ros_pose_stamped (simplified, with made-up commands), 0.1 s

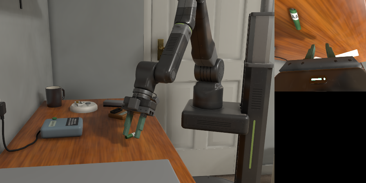R 276 541 51, 13 46 -88, -96 28 1, 36. Camera -11 1386 396, 29 -93 -22, -95 -30 0
pose: {position: {x: 0.2758, y: 0.5414, z: 0.0507}, orientation: {x: -0.581, y: 0.775, z: 0.152, w: 0.197}}
gripper: {position: 0.0364}

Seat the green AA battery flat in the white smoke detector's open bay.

pose: {position: {x: 0.2801, y: 0.5320, z: 0.0520}, orientation: {x: -0.577, y: 0.778, z: 0.151, w: 0.197}}
